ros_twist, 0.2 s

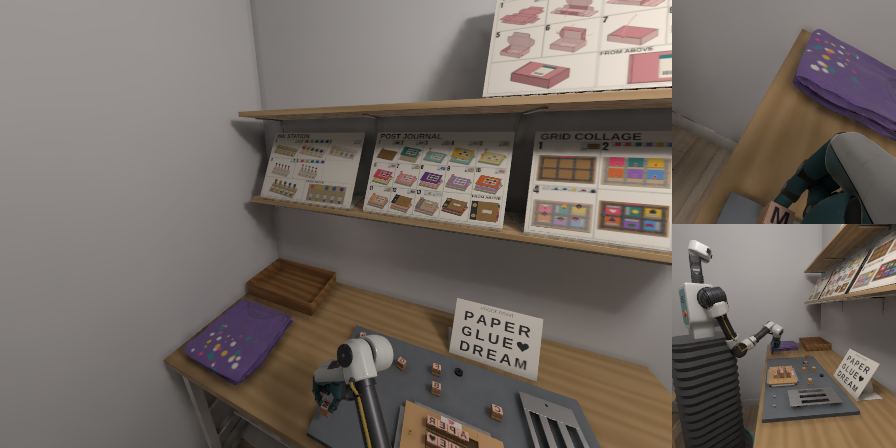R 452 -98 93, -16 13 -98, 68 74 -1, 7, tips 15 30 124, 15 60 126, 7 44 67, -10 40 59, -21 40 53. Base. Camera 82 -27 757, 90 -24 -37, -26 -96 0

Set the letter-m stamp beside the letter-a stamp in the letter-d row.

twist: {linear: {x: -0.123, y: -0.179, z: 0.038}, angular: {x: -0.07, y: 0.06, z: -1.27}}
gripper: {position: 0.000}
thumb: {thumb_x: 0.000, thumb_y: 0.000, thumb_z: 0.000}
index: {index_x: 0.000, index_y: 0.000, index_z: 0.000}
middle: {middle_x: 0.000, middle_y: 0.000, middle_z: -0.007}
ring: {ring_x: 0.000, ring_y: 0.000, ring_z: 0.000}
little: {little_x: -0.001, little_y: 0.002, little_z: -0.006}
cmd_vel: {linear: {x: 0.000, y: 0.000}, angular: {z: 0.00}}
